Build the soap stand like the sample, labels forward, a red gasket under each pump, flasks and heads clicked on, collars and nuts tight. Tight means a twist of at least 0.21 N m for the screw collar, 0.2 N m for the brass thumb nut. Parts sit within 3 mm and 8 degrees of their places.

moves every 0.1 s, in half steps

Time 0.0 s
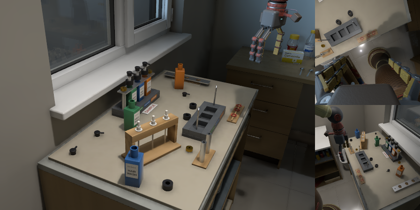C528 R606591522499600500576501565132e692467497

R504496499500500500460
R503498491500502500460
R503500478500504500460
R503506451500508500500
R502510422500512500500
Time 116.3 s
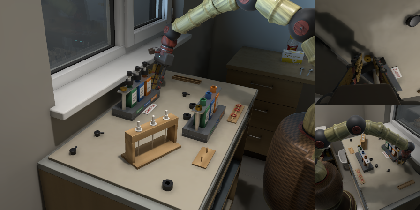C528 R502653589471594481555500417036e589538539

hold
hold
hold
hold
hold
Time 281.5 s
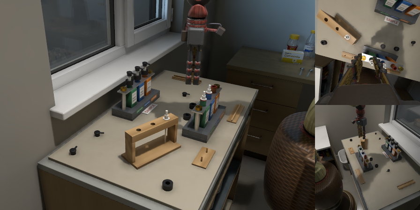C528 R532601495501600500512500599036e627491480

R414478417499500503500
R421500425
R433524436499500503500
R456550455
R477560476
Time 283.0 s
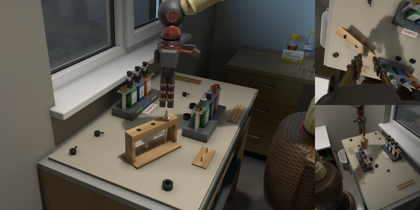C528 R512613476500600500512500599036e607499475

R504520499
R504536499
R504544499
R504546499
R504540499501500502471
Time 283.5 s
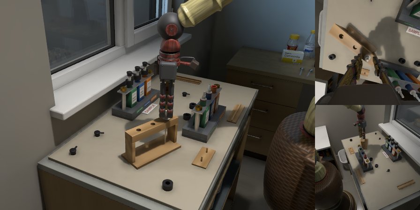C528 R512624475500600500512500599036e603502475

R504526499
R504512501
hold
Re483500499
R502496499
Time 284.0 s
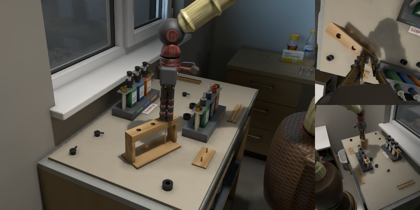C528 R512627476499600500512500599020e602503475

hold
hold
hold
R504484499500500500495
R504466499
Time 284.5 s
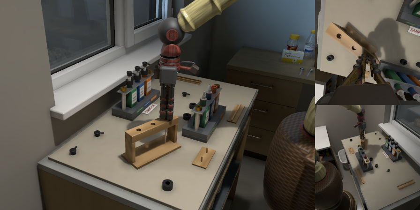C528 R512626475499600500512500599011e602503475

R502436499
R504414501
R503398501
R503394501
R506398506
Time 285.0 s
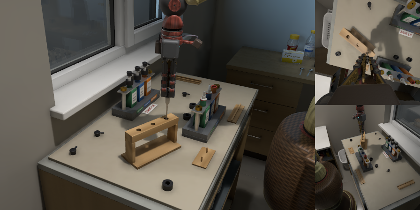C528 R512603476499600500512500599011e610497475

R515404514
R538422538
R560442562
R578462584
R585470592
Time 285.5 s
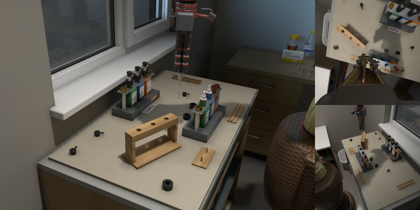C528 R525587490498600500512501599011e624491479

R587476594
R589476593501500497500
R589476593
R590474595
R588474595
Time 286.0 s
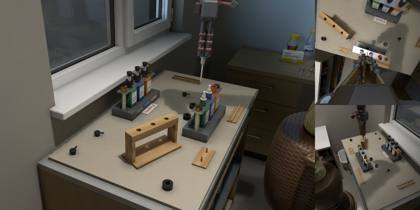C528 R547582513498600499512501599011e642487481

R585478592
R574494579
R560512562
R538536540
R519546521
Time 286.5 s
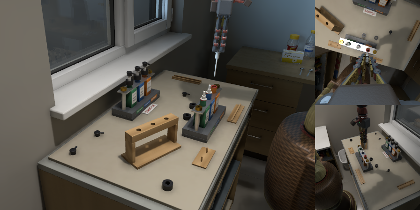C528 R562585529499600500512500599011e650486480

R508540506
R504520501
R504506499
hold
hold
